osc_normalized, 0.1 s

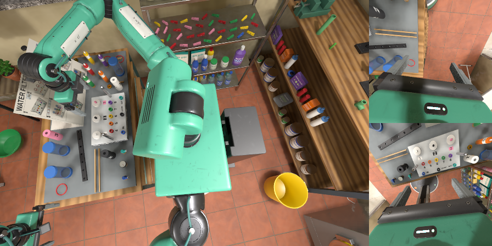R 455 -210 1239, 0 0 -100, 0 -100 0, 110. L 564 239 1164, 0 0 -100, 0 100 0, 110. Base. Camera 65 118 1836, -1 -31 -95, -100 8 -1

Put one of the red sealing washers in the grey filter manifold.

[0.002, -0.061, -0.017, -0.001, 0.003, -0.028, -1.00, 0.034, -0.005, -0.019, -0.001, 0.004, 0.028, -1.00, 0.000, 0.000, 0.000]
